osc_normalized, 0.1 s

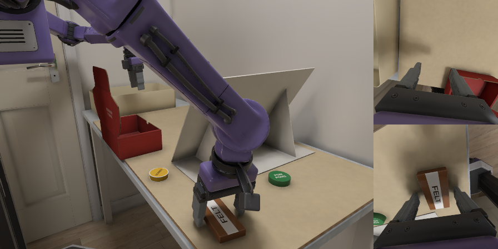R 350 -515 788, 5 26 -97, -98 18 0, 83. L 451 180 942, 9 1 -100, 1 -100 -1, 70. Base. Camera 84 -839 1112, 49 81 -31, 85 -52 -2

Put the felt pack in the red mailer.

[-0.002, -0.001, -0.001, 0.000, 0.000, 0.000, -0.77, 0.000, 0.000, 0.000, 0.000, 0.000, 0.000, -0.48, 0.000, 0.000, 0.000]
